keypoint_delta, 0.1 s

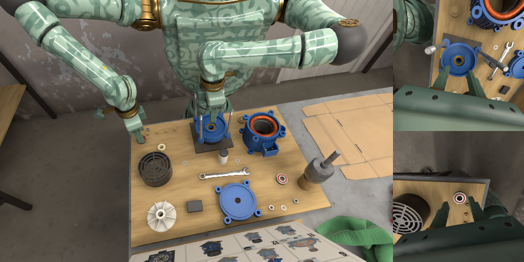R -220 602 426, 0 100 0, -44 0 90, 46. L 38 521 450, 1 100 0, 19 0 -98, 42. Base. Camera 1483, -2 81 59, 100 2 0

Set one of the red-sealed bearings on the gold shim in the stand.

R500500500500499500500499500 L500500500501500500501500500 B500500500
